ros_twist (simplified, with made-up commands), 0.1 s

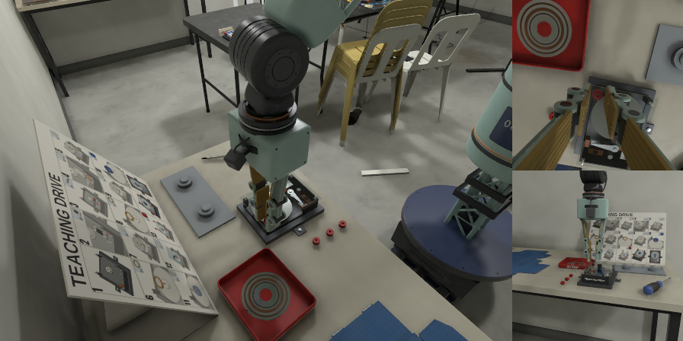R 949 -135 856, 0 0 -100, 7 -100 0, 23. Base. Camera 1180 197 1360, -39 -62 -68, -84 55 -3

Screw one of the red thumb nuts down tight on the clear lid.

twist: {linear: {x: 0.000, y: 0.000, z: 0.000}, angular: {x: 0.00, y: 0.00, z: 0.83}}
gripper: {position: 0.023}
cmd_vel: {linear: {x: 0.000, y: 0.000}, angular: {z: 0.00}}
